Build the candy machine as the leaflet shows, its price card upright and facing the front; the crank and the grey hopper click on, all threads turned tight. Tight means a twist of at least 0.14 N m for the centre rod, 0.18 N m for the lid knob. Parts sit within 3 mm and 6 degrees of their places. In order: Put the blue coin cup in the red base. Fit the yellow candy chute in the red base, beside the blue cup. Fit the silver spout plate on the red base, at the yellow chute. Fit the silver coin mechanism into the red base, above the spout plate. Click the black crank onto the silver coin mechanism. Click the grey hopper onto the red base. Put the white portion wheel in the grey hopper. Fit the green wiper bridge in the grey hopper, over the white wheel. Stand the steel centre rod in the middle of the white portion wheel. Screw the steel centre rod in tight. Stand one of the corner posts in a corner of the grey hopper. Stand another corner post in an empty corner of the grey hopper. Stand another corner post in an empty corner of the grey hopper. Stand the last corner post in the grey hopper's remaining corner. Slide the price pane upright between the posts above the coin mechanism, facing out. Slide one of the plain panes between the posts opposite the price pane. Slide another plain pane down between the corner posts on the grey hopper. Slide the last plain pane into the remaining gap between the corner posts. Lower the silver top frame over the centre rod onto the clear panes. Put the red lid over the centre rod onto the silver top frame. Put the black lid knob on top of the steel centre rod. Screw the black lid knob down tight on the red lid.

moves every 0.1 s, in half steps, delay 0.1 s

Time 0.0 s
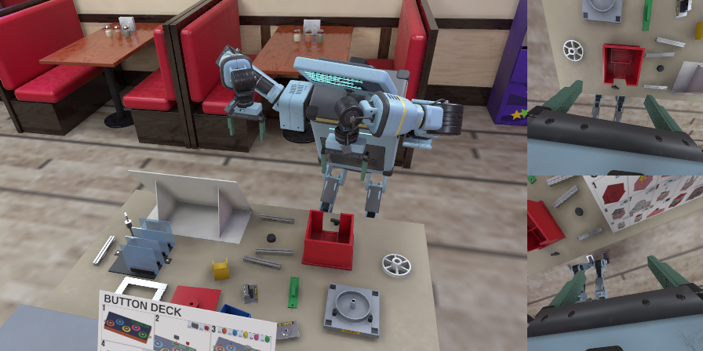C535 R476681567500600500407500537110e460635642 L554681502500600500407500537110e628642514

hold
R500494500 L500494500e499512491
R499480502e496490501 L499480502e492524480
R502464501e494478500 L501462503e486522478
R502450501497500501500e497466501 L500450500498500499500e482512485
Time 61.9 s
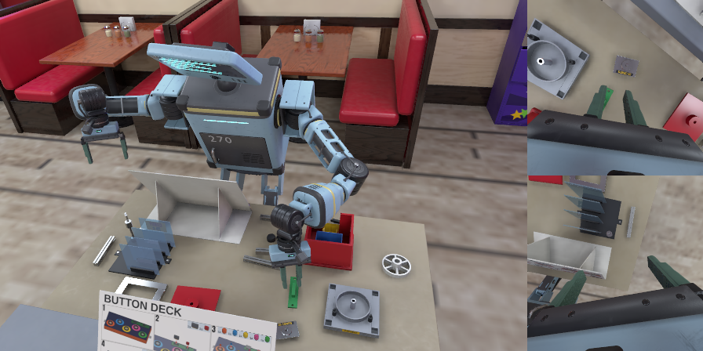C535 R356684539503598482402500480110e319664609 L510732437504597474401500486031e560687507

hold
hold
hold
L498508495
L496520488
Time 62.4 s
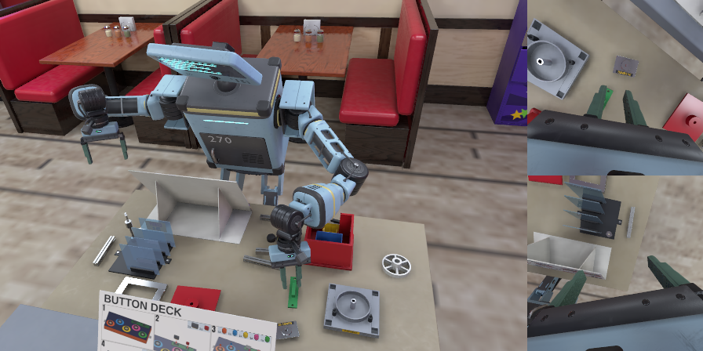C535 R355684539503598482402500480110e319664609 L510732437504597474401500486031e560687507

L493536478
L491548471
L489560465
L486568459
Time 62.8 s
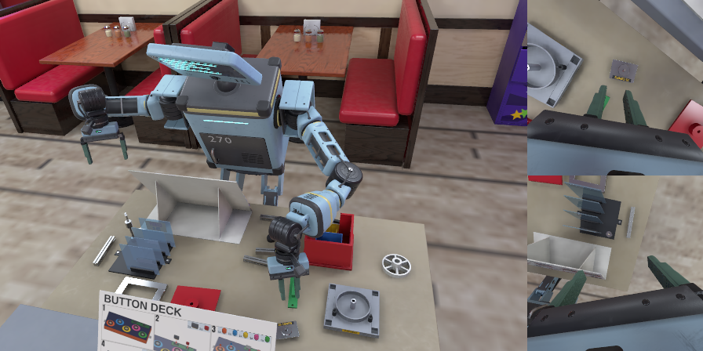C535 R355684539503598483402500480110e319664609 L508742431504597475401500486031e553691505

L486564461
L488554466
L494538475
L497524484
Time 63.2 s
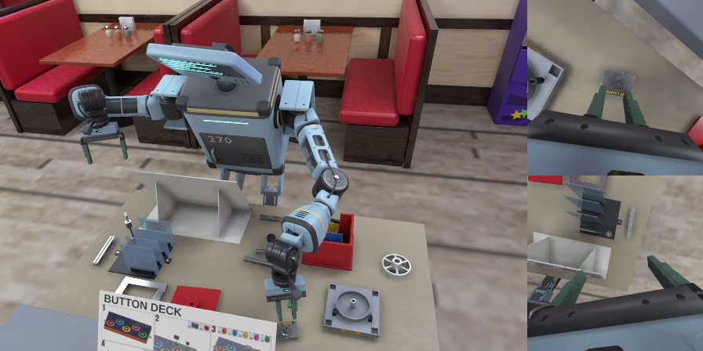C535 R355684539503598483402500480110e319664609 L506754423504597475401500486031e543694503

L498510493
hold
hold
hold
L499508496
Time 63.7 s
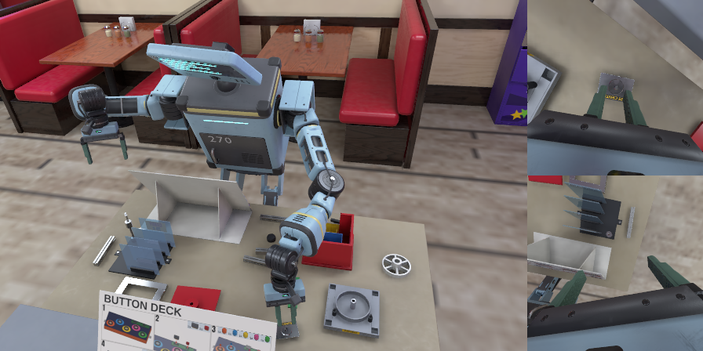C535 R355684539503598482402500480110e319664609 L505756423504597475401500486031e541695503

L498516493
L498522493
L499526491498498499500
L499522491
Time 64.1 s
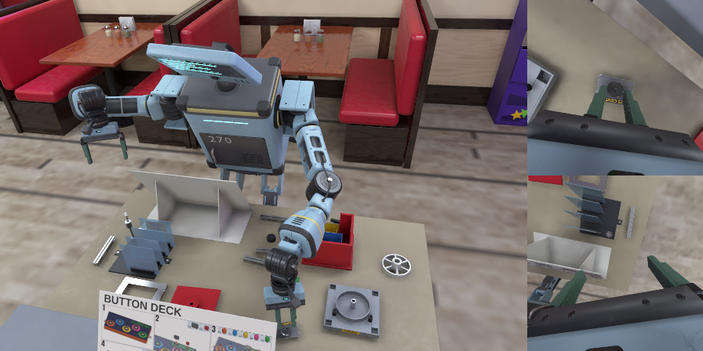C535 R355684539503598483402500480110e319664609 L505759421504597475401500486031e539695503

L502516494500500500500
L501506498
hold
L500500500500500500469
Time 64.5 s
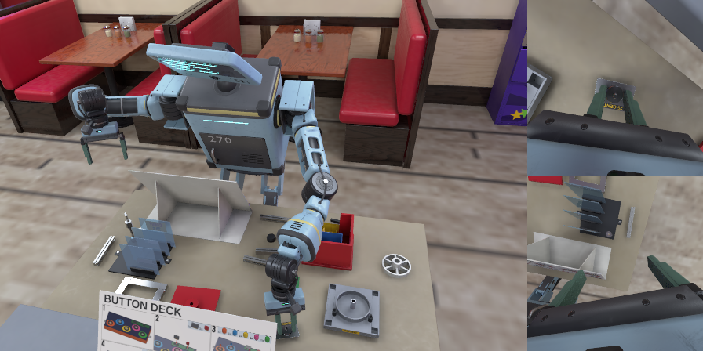C535 R355684539503598483402500480110e319664609 L505762420504597474401500486031e536696503

hold
hold
hold
hold
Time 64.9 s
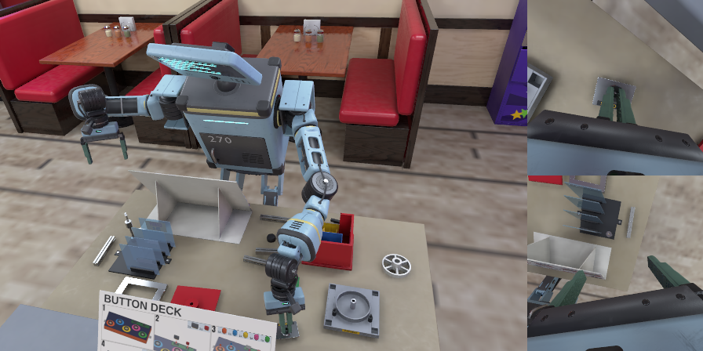C535 R355684539503598482402500480110e319664609 L505762420504597474401500486007e536696503

hold
L500500500
L500494500
L500482500
L501468498
L500466500
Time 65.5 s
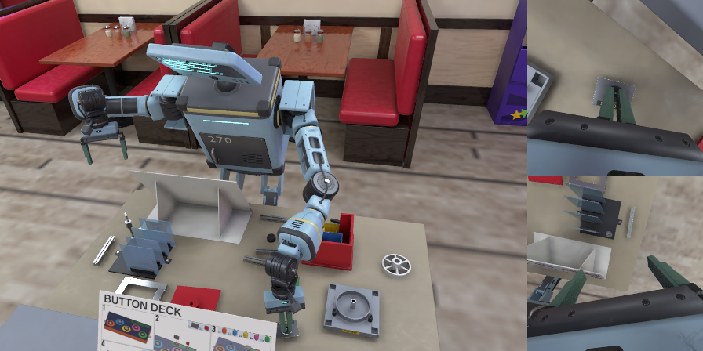C535 R355684539503598483402500480110e319664609 L505760420504597474401500486007e537696503

L500472500
L500482500
hold
hold
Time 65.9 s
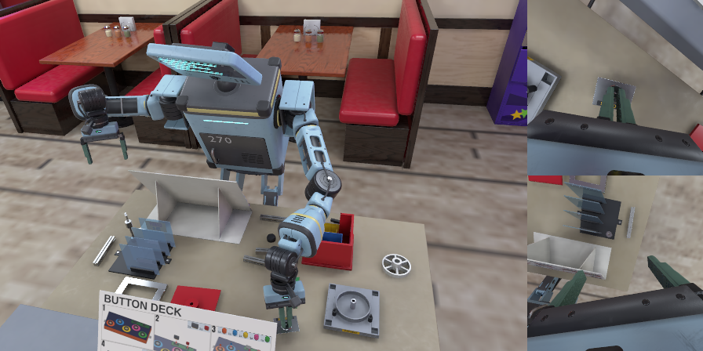C535 R355684539503598483402500480110e319664609 L505755420504597474401500486007e539694502

hold
L501496503496508499500e515494499
L506490506495518496500
L513482513492532493500
L515478518489544490500
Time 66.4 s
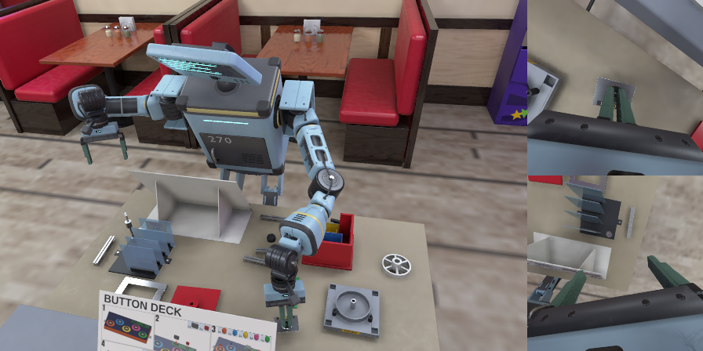C535 R355684539503598483402500480110e319664609 L506754421503596472400501492007e542693503

L518470521484556484500
L521464524481564481500
L523464527480566478500
L523464527479566476500
